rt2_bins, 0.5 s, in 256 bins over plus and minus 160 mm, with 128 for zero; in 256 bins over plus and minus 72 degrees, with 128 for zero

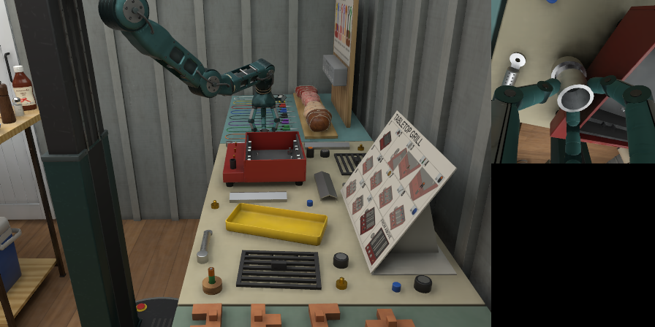R 437 391 90, 1 -20 -98, 5 -98 20, 38, tips 0 -26 152, 25 14 152, -23 14 152. Base. Camera 479 -1193 627, -7 92 -39, 100 6 -3

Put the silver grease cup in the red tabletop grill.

0 128 128 125 128 128 128 215 128 128 128 128 128 128 128 128 128 128 128 128
